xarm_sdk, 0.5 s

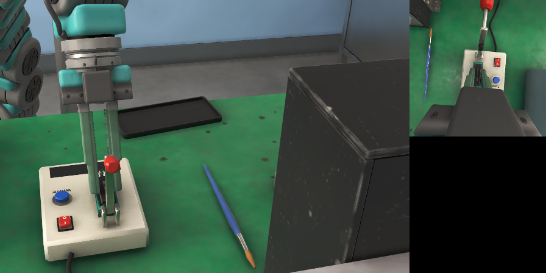R 596 156 843, 42 0 -91, 0 -100 0, 14. Camera 1191 101 1269, -82 25 -52, 26 96 4
arm.set_servo_cartesian([596.4, 156.5, 843.4, -180.0, -24.8, -0.1])
arm.set_gripper_position(149)

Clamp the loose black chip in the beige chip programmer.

arm.set_servo_cartesian([596.3, 156.6, 838.0, -180.0, -24.8, -0.2])
arm.set_gripper_position(0)
